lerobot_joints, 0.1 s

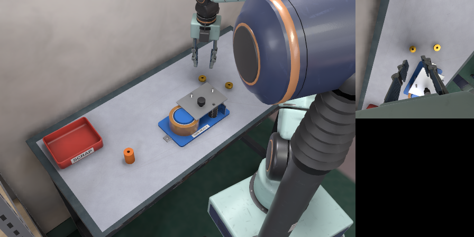R joints 38 50 42 82 -37 61 -131, 595 -122 122, 1 -1 -100, -61 -79 0, 44. Torso joints 354. Base. Camera -235 428 997, 56 -30 -77, -47 -88 0
{"j1.pos": 38.1, "j2.pos": 49.6, "j3.pos": 42.4, "j4.pos": 82.5, "j5.pos": -36.7, "j6.pos": 61.3, "j7.pos": -130.8, "grip.pos": 32, "t1.pos": 353.9, "forward.pos": 0.0, "left.pos": 0.0, "turn_left.pos": 0.0}

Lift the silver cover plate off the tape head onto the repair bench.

{"j1.pos": 40.9, "j2.pos": 43.2, "j3.pos": 45.1, "j4.pos": 92.7, "j5.pos": -35.1, "j6.pos": 59.0, "j7.pos": -124.4, "grip.pos": 32, "t1.pos": 354.1, "forward.pos": -0.1, "left.pos": 0.0, "turn_left.pos": 0.0}
